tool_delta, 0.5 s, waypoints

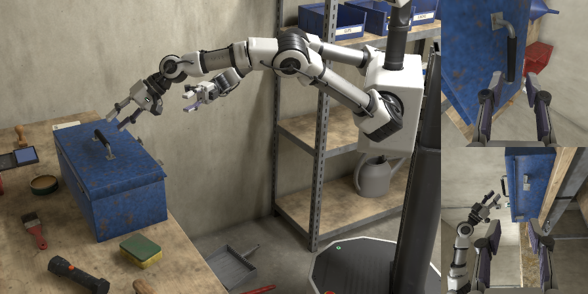R -134 680 1622, -56 0 -83, 0 100 0, 41. L -306 576 1254, -77 61 -19, -55 -78 -31, 34. Camera 816, -1 47 88, 100 3 0

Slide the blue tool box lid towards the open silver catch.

R499499499 L502496535500501499500
